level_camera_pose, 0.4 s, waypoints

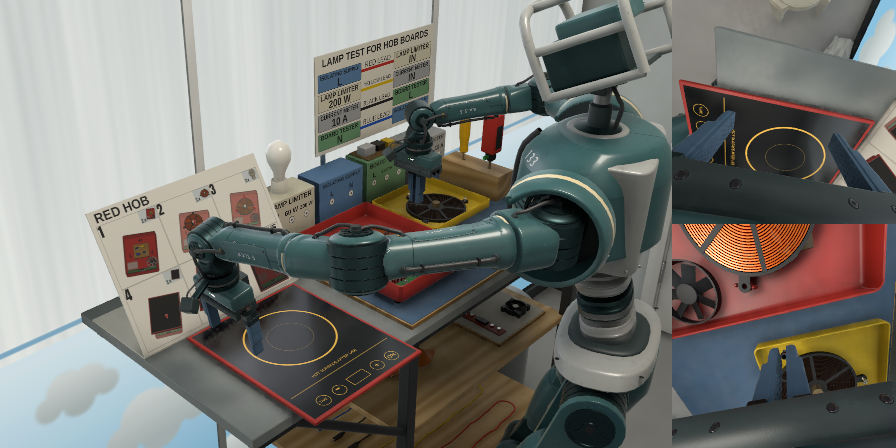R 194 879 1828, 1 100 0, -72 1 70, 7. L -181 864 1236, 12 98 13, -71 0 70, 110. Base. Camera 986, 0 46 89, 100 0 0
R549720707501600500428501570007 L455716559512598513429500570110 B500500500

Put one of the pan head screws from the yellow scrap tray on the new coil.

R526720677501600500428501570000
